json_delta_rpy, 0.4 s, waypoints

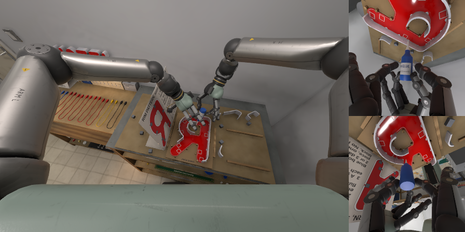R 513 -153 230, -39 35 -85, -70 -72 2, 28, tips 0 -23 144, 23 84 143, 0 23 146, -23 77 145. L 502 -111 218, -7 -61 -79, 97 13 -19, 35, tips 0 27 145, 23 -102 129, 0 -26 147, -23 -103 129. Base. Head 0 55. Camera 129 -1 729, 57 0 -82, 0 -100 0

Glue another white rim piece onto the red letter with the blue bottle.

{"right": {"position": {"x": 0.0, "y": -0.2, "z": 0.1}, "grip": 0.11, "thumb": {"thumb_x": 0.0, "thumb_y": 7.8, "thumb_z": -2.5}, "index": {"index_x": 0.0, "index_y": 4.8, "index_z": -3.9}, "middle": {"middle_x": 0.0, "middle_y": -13.4, "middle_z": -4.9}}, "left": {"position": {"x": -1.4, "y": -27.9, "z": -24.6}, "rotation": {"roll": 0.0, "pitch": 0.0, "yaw": -0.4}, "grip": 0.36, "thumb": {"thumb_x": 0.0, "thumb_y": 4.6, "thumb_z": -0.1}, "index": {"index_x": 0.0, "index_y": -0.1, "index_z": -0.1}, "middle": {"middle_x": 0.0, "middle_y": -4.3, "middle_z": -0.1}, "ring": {"ring_x": 0.0, "ring_y": -0.1, "ring_z": -0.1}}}
